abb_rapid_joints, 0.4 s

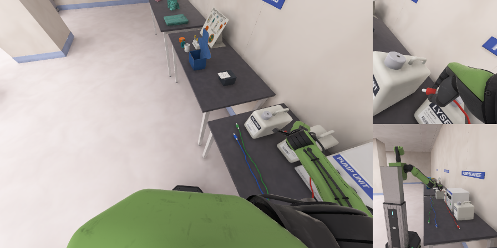R joints -10 53 103 -60 68, 469 -518 197, 21 -25 -94, 70 -64 33, 5, tips 17 33 124, 16 60 125, 7 45 62, -10 44 55. Torso joints 842. Base. Head 4 58. Camera 119 4 783, 53 4 -85, 7 -100 0
MoveAbsJ [-10.3,53.0,103.0,-60.3,68.0], vmax, fine, tool0;
g_MoveTo 4.6;
Set_thumb [16.8,33.1,123.8];
Set_index [15.6,60.3,124.9];
Set_middle [6.8,45.1,62.4];
Set_ring [-10.1,43.8,55.5];
Set_torso [842.0];
Set_base [0.0,0.0,0.0];
Set_head [4.0,57.9];

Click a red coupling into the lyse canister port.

MoveAbsJ [-0.6,53.0,99.0,-68.8,46.4], vmax, fine, tool0;
g_MoveTo 0.0;
Set_thumb [17.8,53.1,116.8];
Set_index [18.6,41.3,116.9];
Set_middle [6.7,45.1,62.0];
Set_ring [-10.0,43.5,54.8];
